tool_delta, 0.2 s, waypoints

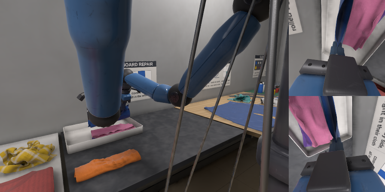R -147 250 898, -23 89 39, -46 -46 76, 4. L -274 250 821, -23 89 39, 45 46 -77, 4. Base. Camera 388, -1 20 98, 100 4 0

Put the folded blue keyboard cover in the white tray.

R497490520504500501501 L502510520496500500501 B500500500
